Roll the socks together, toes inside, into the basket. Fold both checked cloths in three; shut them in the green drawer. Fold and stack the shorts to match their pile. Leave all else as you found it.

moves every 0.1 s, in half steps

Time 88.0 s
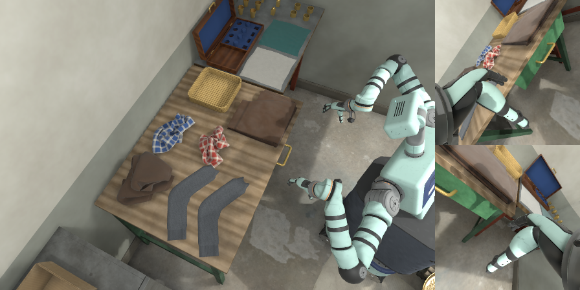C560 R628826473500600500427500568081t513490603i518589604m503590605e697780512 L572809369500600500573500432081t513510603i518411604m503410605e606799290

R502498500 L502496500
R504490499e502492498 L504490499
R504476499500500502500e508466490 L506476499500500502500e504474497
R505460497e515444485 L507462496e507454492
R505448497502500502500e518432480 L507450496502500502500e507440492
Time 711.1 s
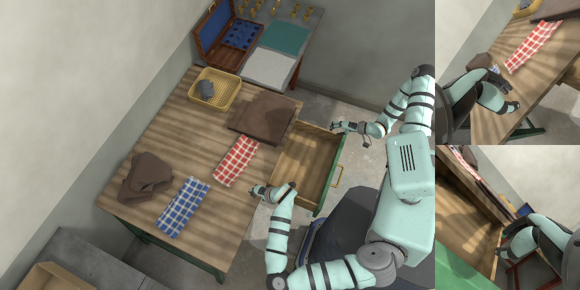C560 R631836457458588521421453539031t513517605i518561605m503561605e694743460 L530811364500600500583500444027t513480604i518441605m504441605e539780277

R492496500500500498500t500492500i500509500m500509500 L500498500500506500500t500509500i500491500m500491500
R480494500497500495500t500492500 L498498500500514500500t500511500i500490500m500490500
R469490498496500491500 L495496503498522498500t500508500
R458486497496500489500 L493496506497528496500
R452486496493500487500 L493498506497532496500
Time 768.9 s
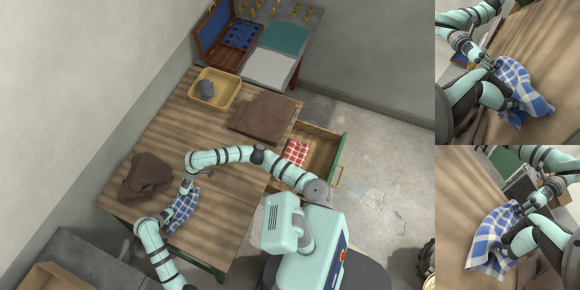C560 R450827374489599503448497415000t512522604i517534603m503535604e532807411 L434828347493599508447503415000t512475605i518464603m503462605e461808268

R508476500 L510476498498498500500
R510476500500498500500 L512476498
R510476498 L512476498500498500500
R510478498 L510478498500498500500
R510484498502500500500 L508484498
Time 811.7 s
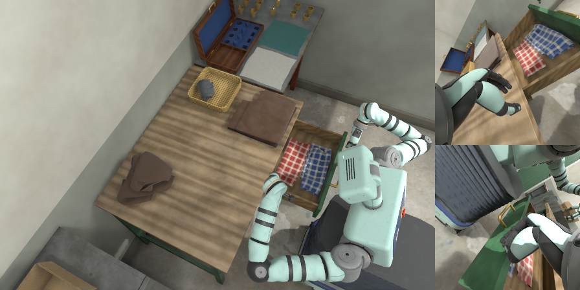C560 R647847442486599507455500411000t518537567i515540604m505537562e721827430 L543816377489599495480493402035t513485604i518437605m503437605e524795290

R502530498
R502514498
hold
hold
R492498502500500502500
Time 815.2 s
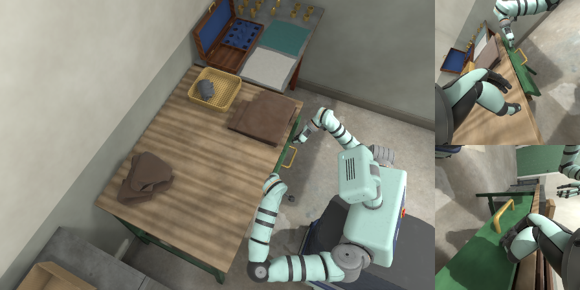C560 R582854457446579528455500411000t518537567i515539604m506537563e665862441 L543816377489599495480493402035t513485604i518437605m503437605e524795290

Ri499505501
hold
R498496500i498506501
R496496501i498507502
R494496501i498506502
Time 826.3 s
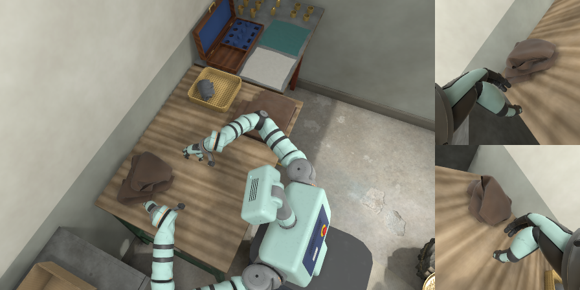C560 R459805409492600502404491525044t512511604i518568605m503567605e535795448 L423802347494600505577508437044t513489604i518433605m503432605e449783259

R461492527500492500500 L444476526
R459490527500492502500 L443480528500504502500
R456488526500492502500 L441484531500504502500
R454490522500490502500 L442488533500504502500
R452488522500488502500 L444492534501506504500
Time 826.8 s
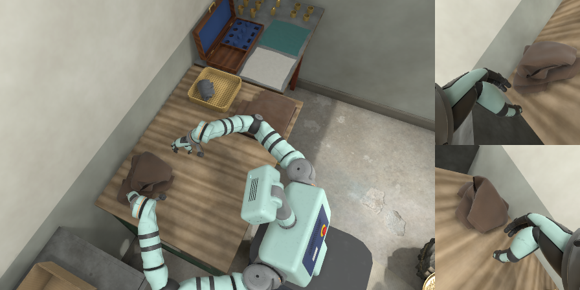C560 R446804416492600501402492516044t512511604i518568605m503567605e529797444 L406797356495600505575507434044t513489604i518433605m503432605e447784272

R453488520500490502500 L448494535503506504500
R457490517500490502500 L454494534502504502500
R466490511500492502500 L463494528500504502500
R475490507500496502500 L474496520
R486492503502498502500 L488496511
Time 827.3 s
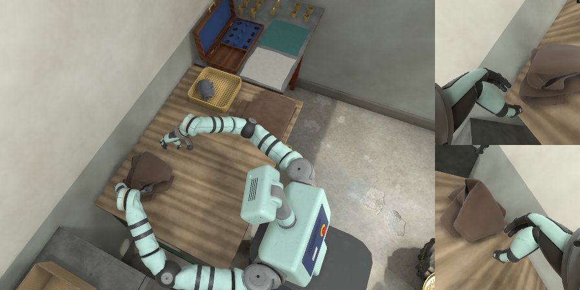C560 R434802421492600500401492508044t512511604i518568605m503567605e522796439 L394797364495600506572508431044t513489604i518433605m503432605e447784286

hold
R504496499500500502500
hold
L504496497500502502500
L506498499499506504500
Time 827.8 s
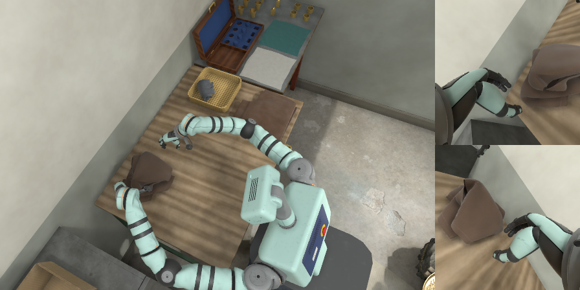C560 R434802421491600501401491508044t512511604i518568605m503567605e522796439 L393797364494600506571509430044t513489604i518433605m503432605e447784286

L510498498497512507500
L516498497494518509500
L518500498492524510500
L518500500492528512500
L520502500491530514500
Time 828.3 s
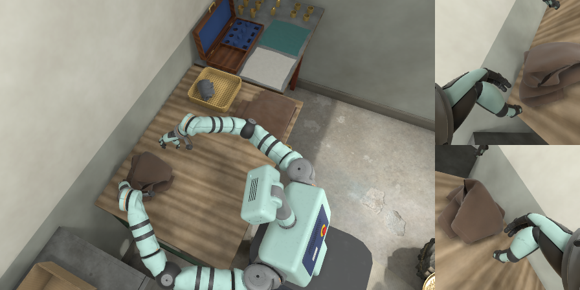C560 R434802421491600501401491508044t512511604i518568605m503567605e522796439 L396797364485599502556510418044t513489604i518433605m503432605e446786284

L520502500491530514500
L518504500491530514500
L518504500491530514500
L517504503491528514500
L515506503491528514500
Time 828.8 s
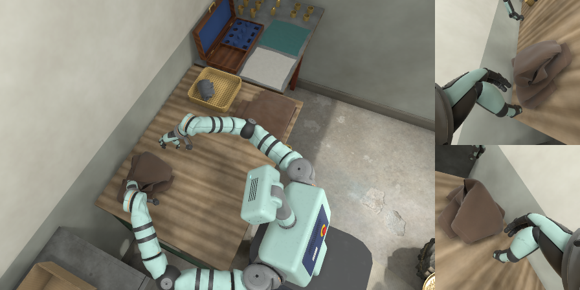C560 R434802421491600501401491508044t512511604i518568605m503567605e522796439 L400799365471596499528508404044t513489604i518433605m503432605e446788282

L515506505491530514500
L513504505491530514500
L511506506491530514500
L511506506495530513500
L509506506497530513500
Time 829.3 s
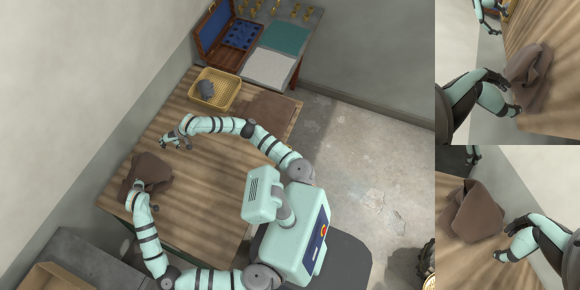C560 R434802421491600501401491508044t512511604i518568605m503567605e522796439 L403801367458591502499502400044t513489604i518433605m503432605e446792282

L509508506501530514500
L508508507505530513500
L508508507505532513500
L508510509505532513500
L506512511505530515500
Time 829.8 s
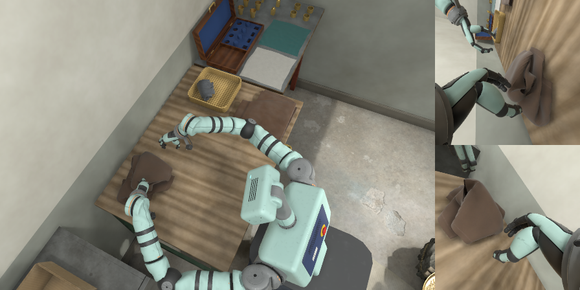C560 R434802421491600501401491508044t512511604i518568605m503567605e522796439 L404804370450584519469502405044t513489604i518433605m503432605e446798281

L506512511505530515500
L506514509505532513500
L504514509507532513500
L502518510507528513500
L499518513504524511500
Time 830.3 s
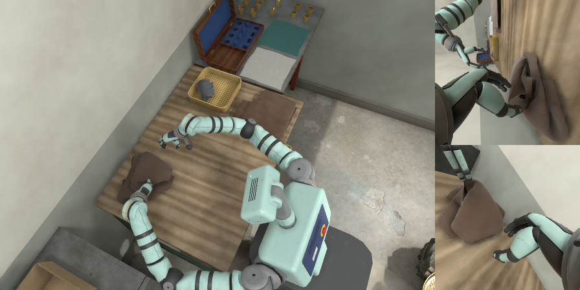C560 R434802421491600501401491508044t512511604i518568605m503567605e522796439 L405809373447576538442501418044t513489604i518433605m503432605e446805282

L489522517504516509500
L480522521504508507500
L479520519503504505500
L485514515503502504500
L493504508
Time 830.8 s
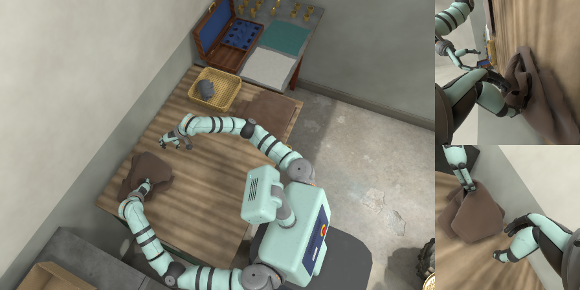C560 R434802421491600501401491508044t512511604i518568605m503567605e522796439 L400815379447571546435500424044t513489604i518433605m503432605e448808289

L500498500
L502496498
hold
Lt500497500i500502500m500502500
Lt500494500i500505500m500505500
Lm500505500
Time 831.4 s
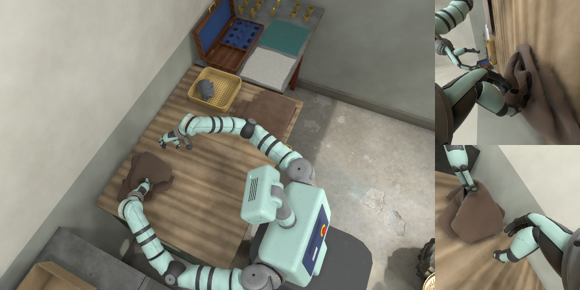C560 R434802421491600501401491508044t512511604i518568605m503567605e522796439 L399816379446571546435500424037t513485605i518436605m503435605e448808289

Lt500495500i500505500m500505500
Lt500496500i500505500m500505500
Lt500496500i500505500m500505500
Lt500496500i500505500m500505500
Lt500496500i500505500m500505500
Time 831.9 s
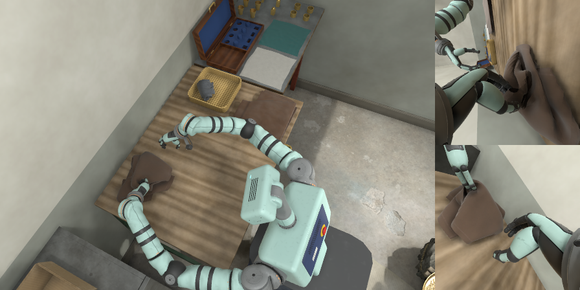C560 R434802421491600501401491508044t512511604i518568605m503567605e522796439 L399816379446571545435500424024t513479605i518443605m503442605e448808289

Lt500496500i500506500m500505500
Lt500495500i500506500m500505500
Lt500495500i500506500m500505500
Lt500495500i500506500m500506500
Lt500495500i500506500m500506500
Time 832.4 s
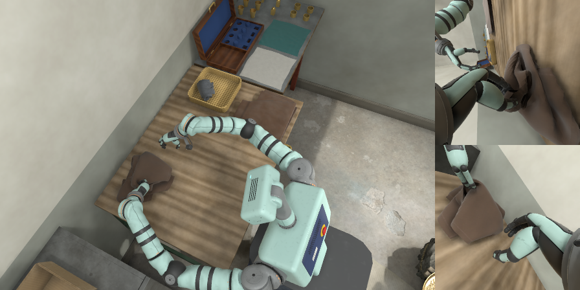C560 R434802421491600501401491508044t512511604i518568605m503567605e522796439 L399816379446571545435500424010t513473605i518452606m503450606e448808289

Lt500495500i500506500m500506500
Lt500494499i500507499m500506499
Lt500494499i500507498m500506499
Lt500493499i500507498m500507499
Lt500498499i499502499
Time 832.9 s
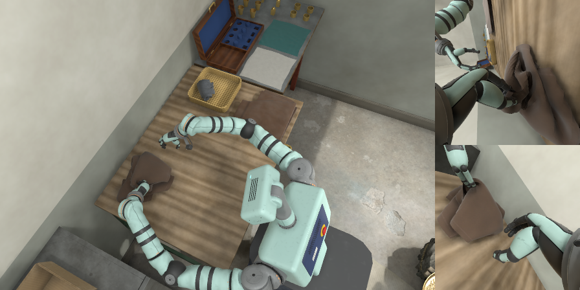C560 R434802421491600501401491508044t512511604i518568605m503567605e522796439 L399816379446571545435500424003t513472606i519456606m503456607e448808289

Lt500493498i499505498m501504498
Lt502478492i497514494m501508495
Lt504466485i497520490m501511493
Lt505462480i498523487m501513492
Lm500512493
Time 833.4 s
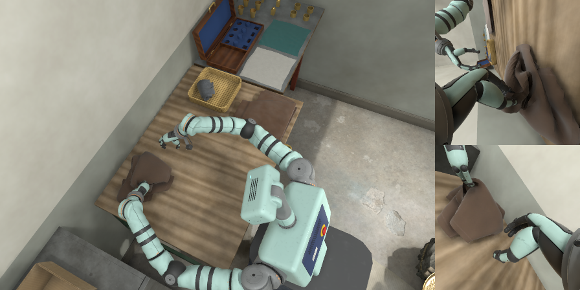C560 R434802421491600501401491508044t512511604i518568605m503567605e522796439 L399816379446571545435500424001t512471605i518458605m505457606e448808289

hold
Lt505463481
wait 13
L506484499502500502500
L510470498
L516458497503500504500
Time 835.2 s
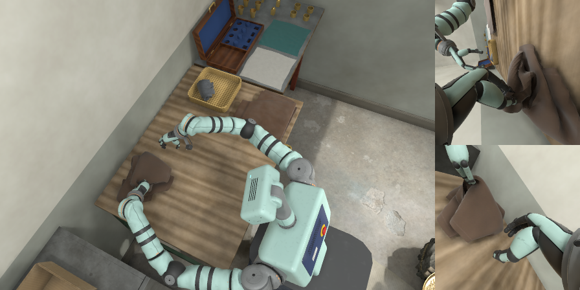C560 R434802421491600501401491508044t512511604i518568605m503567605e522796439 L400812379446570546435500424001t513471605i518458606m505457606e447807289

L520450496503500504500
L520442496503500504500
L521438494503500504500
L523436495505500505500
L523438495506500507500
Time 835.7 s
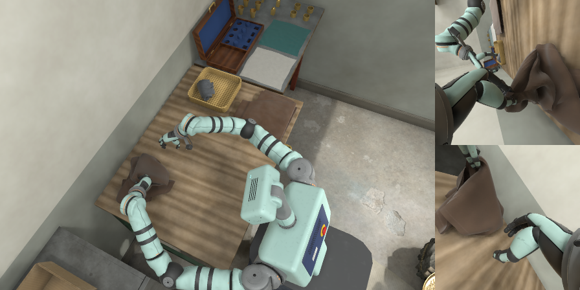C560 R434802421491600501401491508044t512511604i518568605m503567605e522796439 L406796378443566549435500424001t512471605i518458606m505457606e446802287

L525438495508500507500
L525438495508500507500
L525440495506500509500
L523446495506500507500
L520458496505502505500
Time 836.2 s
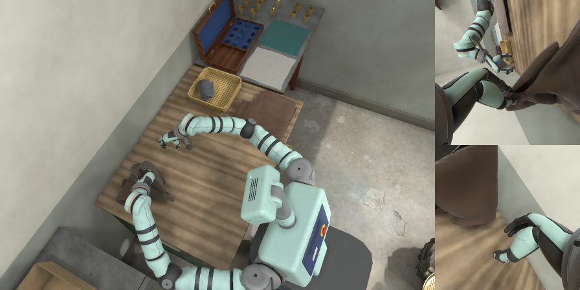C560 R434802421491600501401491508044t512511604i518568605m503567605e522796439 L411781377438559552435500424001t512471605i518458605m505457606e446796285

L516468497505502503500
L509482496
hold
L502496500500500502500
L502496500
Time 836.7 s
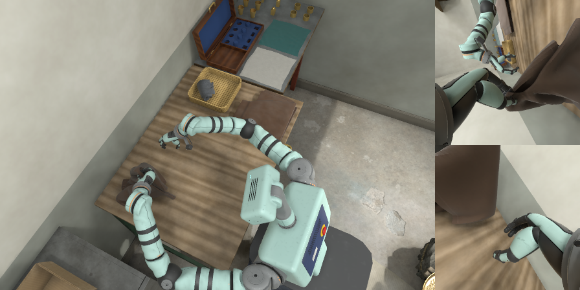C560 R434802421491600501401491508044t512511604i518568605m503567605e522796439 L412778377438557553435500424001t512471605i518458605m505457606e446794284

hold
hold
hold
hold
hold
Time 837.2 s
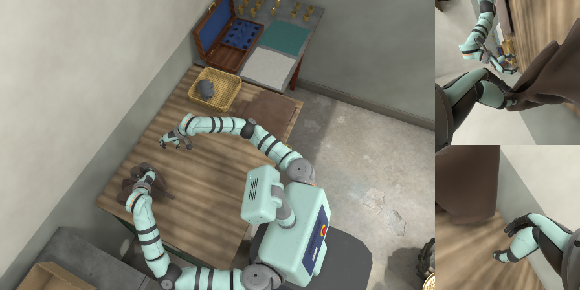C560 R434802421491600501401491508044t512511604i518568605m503567605e522796439 L412778377438557553435500424001t513471605i518458605m505457606e446794284

hold
hold
hold
hold
hold
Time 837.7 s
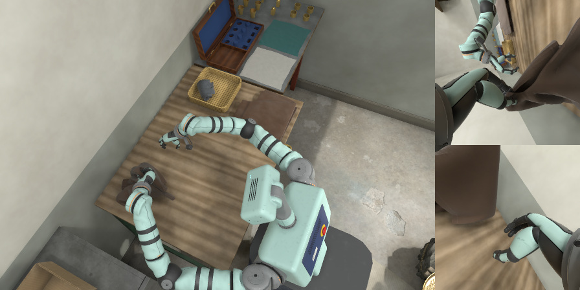C560 R434802421491600501401491508044t512511604i518568605m503567605e522796439 L412778377438557553435500424001t513471605i518458605m505457606e446794284

hold
hold
hold
hold
hold
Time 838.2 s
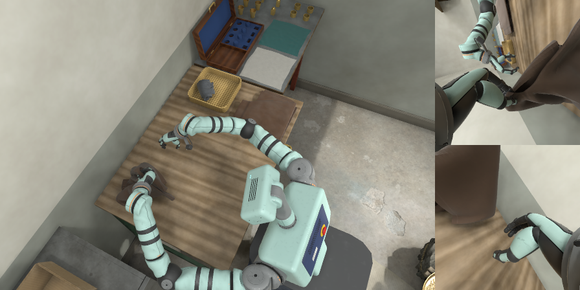C560 R434802421491600501401491508044t512511604i518568605m503567605e522796439 L412778377438557553435500424001t513471605i518458605m505457606e446794284

L504494497
R504486497e496496493 L505484497e504488499
R505470497500500502500e501478487 L507470496e510472500
R507454496e509456484 L509454496500498502500e517460505
R509444496e510444479 L509444496e522452508
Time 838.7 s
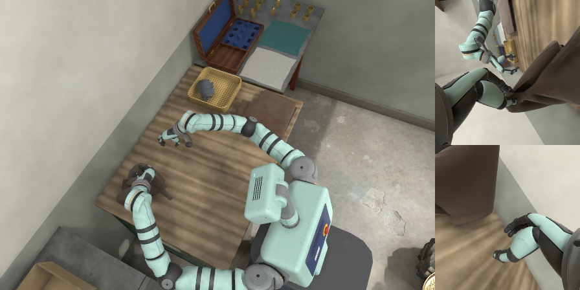C560 R434794421491600501401491508044t512511604i518568605m503567605e523791437 L413770377437557553435500424001t513471605i518458605m505457606e448788284

R507440496500500502500e507440476 L505440497500500502500e523446512
R502444500e505440476 L504444497e523446512
R500456500e505448476 L502454500e521452510
R502462500e503454477 L500460500e521456510
R502460500e503454477 L502460500e521456510
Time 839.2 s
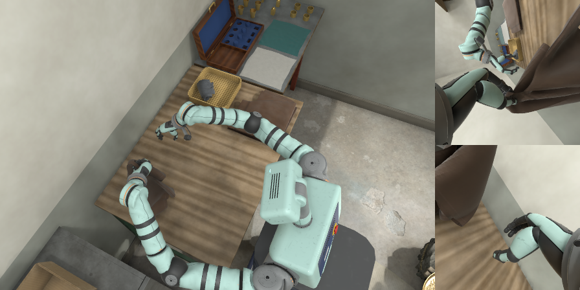C560 R435781421490600501401490508044t512511604i518568605m503567605e526774432 L413757377437556553435500424001t513471605i518458605m505457606e454773286

R502460500e503452477 L504458499e521454510
R504458497e501452475 L504456499e521454512
R504458499e501454473 L502458498e521454514
R502462500500500500500e500452471 L502460500500500500500e521454514
R500462500e498452472 L500460500e522452516
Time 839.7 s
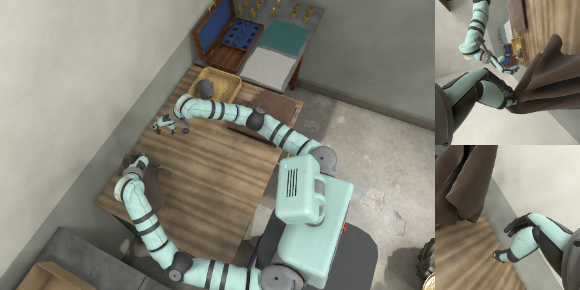C560 R434770421490600501401490507044t512511604i518568605m503567605e528761426 L413746377437557554435500424001t513471605i518458606m505457606e459760287

R500466500e498456470 L500466500e520456516
R502476500500500498500e498464472 L500476500500500498500e519464514
R502490500e495482478 L500488500e513482514
R502500500 L502500500e506500511
hold
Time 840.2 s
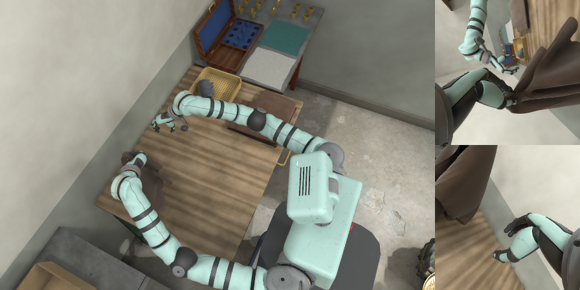C560 R434767421492600500401492507044t512511604i518568605m503567605e529754421 L413744377438558553435500424001t513471605i518458606m505457606e463753290

L502492500
hold
R505492497
hold
hold
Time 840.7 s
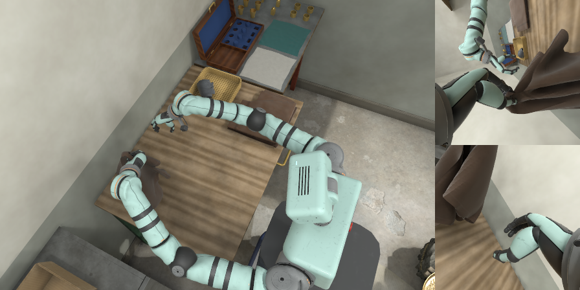C560 R434767421491600500401491507044t512511604i518568605m503567605e529754422 L412743377438557553435500424001t513471605i518458606m505457606e463753290

L504494497
hold
hold
hold
hold
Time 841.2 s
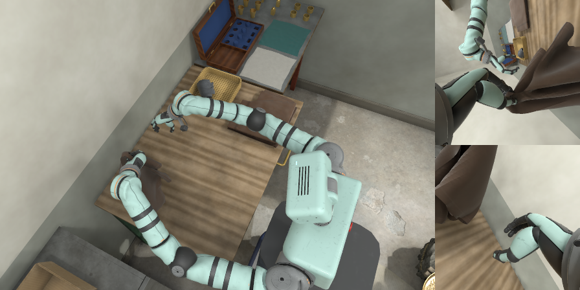C560 R434767421491600500401491507044t512511604i518568605m503567605e529754422 L412743377438557553435500424001t513471605i518458606m505457606e463753290

hold
hold
hold
hold
hold
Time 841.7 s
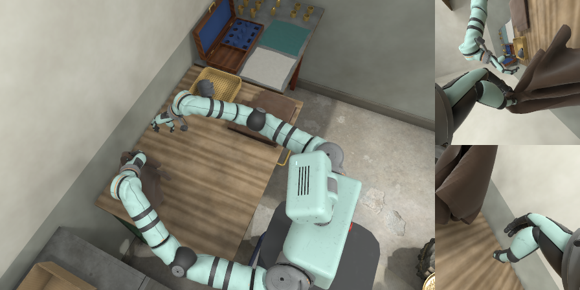C560 R434767421491600500401491507044t512511604i518568605m503567605e529754422 L412743377438557553435500424001t513471605i518458606m505457606e463753290

hold
hold
hold
hold
hold
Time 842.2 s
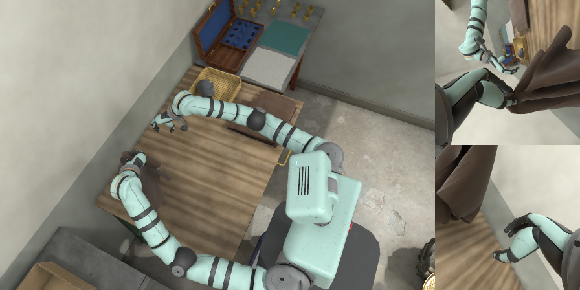C560 R434767421491600500401491507044t512511604i518568605m503567605e529754422 L412743377438557553435500424001t513471605i518458606m505457606e463753290

hold
hold
hold
hold
hold
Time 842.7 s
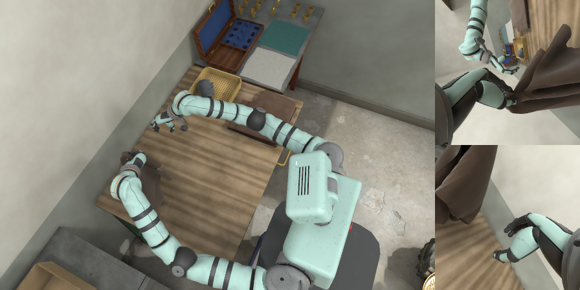C560 R434767421491600500401491507044t512511604i518568605m503567605e529754422 L412743377438557553435500424001t513471605i518458606m505457606e463753290

hold
hold
hold
hold
hold
